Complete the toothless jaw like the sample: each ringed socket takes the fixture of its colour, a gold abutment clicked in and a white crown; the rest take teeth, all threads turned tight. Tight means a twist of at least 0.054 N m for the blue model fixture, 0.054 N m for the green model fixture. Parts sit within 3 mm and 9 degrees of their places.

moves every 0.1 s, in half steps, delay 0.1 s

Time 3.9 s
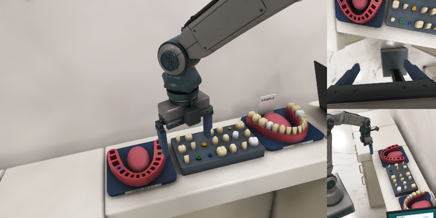C531 R504599367500600500589500545110e566498322

hold
B502500504
B507500515
B514500531
B521501546
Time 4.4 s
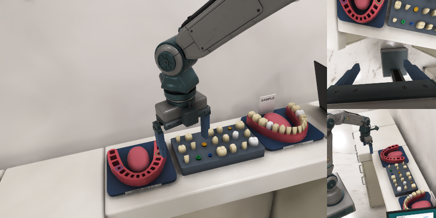C531 R501599366500600500588500547110e565498322

R498500499 B527501558
B531502566
R498500499 B533502570
B534502572
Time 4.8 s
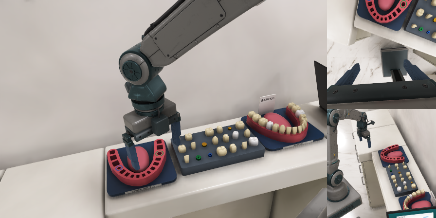C531 R482599359500600500578500562110e554498327

B533502570
B531502566
B527502557
B521501545
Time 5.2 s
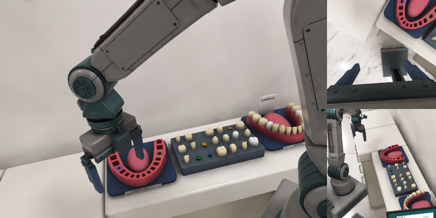C531 R463599347501600500564500577110e540498330

B515501530
B508501515
R501500502
hold
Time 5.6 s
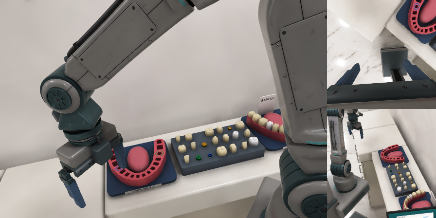C531 R456599341501600500557500582110e532498331

hold
hold
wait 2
R501500502 B500500500
R502502507500498500500
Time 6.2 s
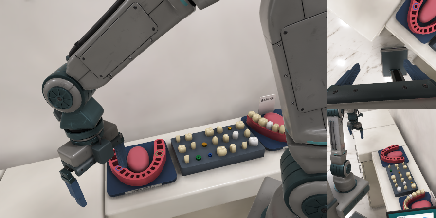C531 R456599342501600500558500582110e533498331

R506506518500492500500
R510510534500488500500
R515512545500484500500
R520516555500478500500
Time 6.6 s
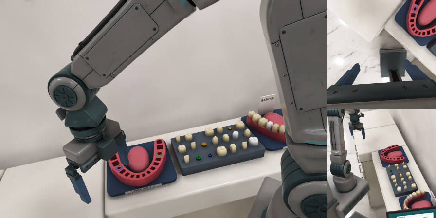C531 R457600346500600500553500585110e533498332

R528520565500474500500
R534522575500472500500
R541524579502468501500
R549526581502466501500e511502530
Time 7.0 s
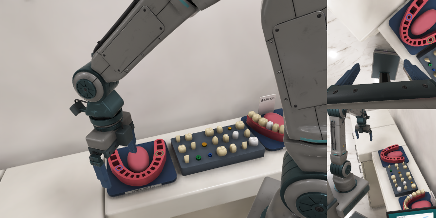C531 R463605360500600499537500593110e533498336

R556526583501464498500e514502533
R565528583500462500500e515502531
R570528579500460500500
R574528573502460501500
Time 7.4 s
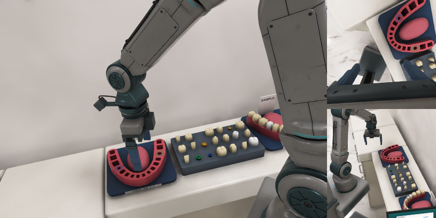C531 R475611377500600499510501600110e536498342

R576528566502460499500
R575524559501462498500
R575522551500464500500
R571522544502468501500
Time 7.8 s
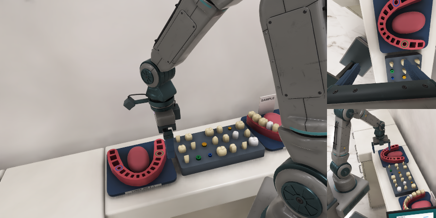C531 R492616392500600500480500598110e539498347

R565518534502472499500
R557516528501474498500
R548514521500478500500e521502516
R540510515500484500500
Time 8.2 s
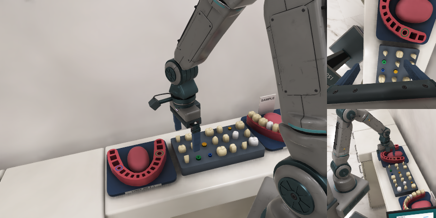C531 R506621400500600500458500591110e543499351

R528506510500488500500
R515504504
R506502502500498500500
hold
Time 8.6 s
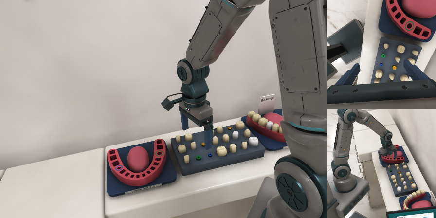C531 R513622402500600500450500587110e546499352

hold
R500510506501500498460
R501524511501500498460
R501546513500500500460
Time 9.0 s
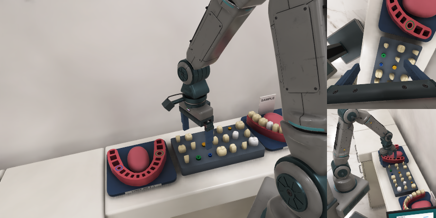C531 R513623403500600500450500586110e546499353

R503564513
R502568507
R499560502502502501460
R500550500502502499460
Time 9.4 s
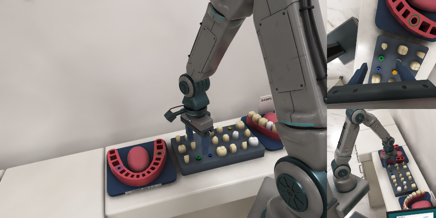C531 R513636405500600500450500586070e541504364

R500542500
R500532500500500500500
R502522501
R502512501
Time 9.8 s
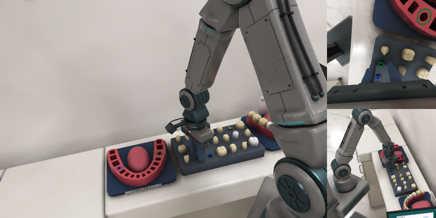C531 R513645405501600500450500587030e537509371

R500506500
hold
hold
R500500500500500500470
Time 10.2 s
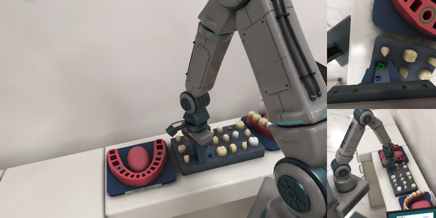C531 R513647405501600500450500587030e536510372

hold
hold
hold
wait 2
R500482500
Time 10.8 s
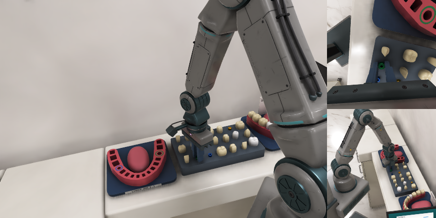C531 R513647405501600500450500587016e536510372

R500462500
R500440500
R494430500500496500500
R469430506498476499500
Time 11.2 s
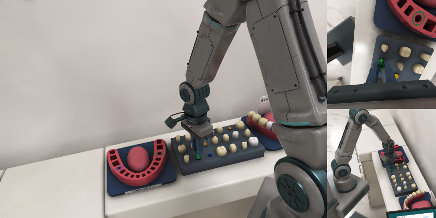C531 R513637405500600501450500587016e540506367

R440440515498452499500
R409466523500432500500
R389492526500422500500
R389510526500418500500
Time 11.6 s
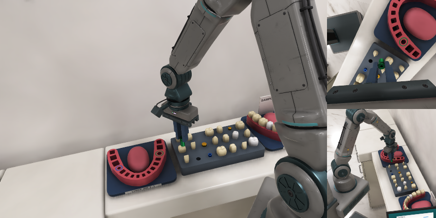C531 R498627409500600500420500560016e541504363

R405520524500418500500
R436530516500428500500
R467534508500442500500
R487522503501466502500
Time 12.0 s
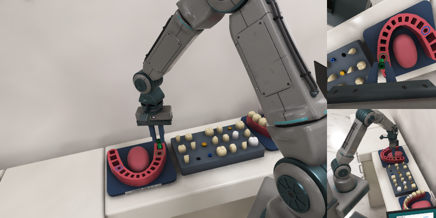C531 R480632413501600500400501507016e532512375

hold
R502500501500500500500
hold
hold
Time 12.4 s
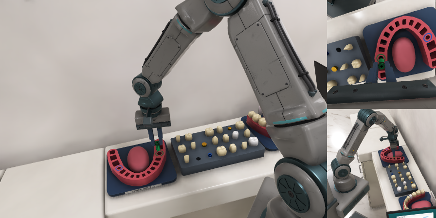C531 R479634414500600500400500497016e532514377

R502510499
R503522497
R501534498499500502500
R500536500
